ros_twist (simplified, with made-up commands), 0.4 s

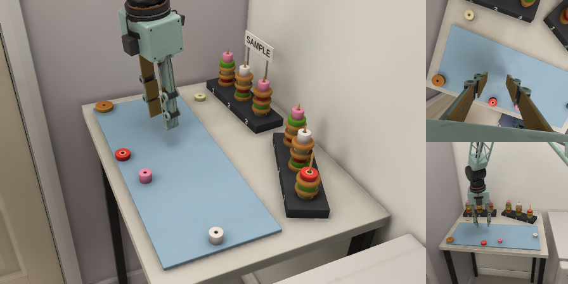R 563 -645 90, 0 -8 -100, -98 -21 1, 59. Camera -300 -356 659, 73 -36 -58, -42 -91 2

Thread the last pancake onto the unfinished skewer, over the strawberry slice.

twist: {linear: {x: 0.207, y: 0.104, z: -0.024}, angular: {x: -0.05, y: -0.03, z: 0.47}}
gripper: {position: 0.059}
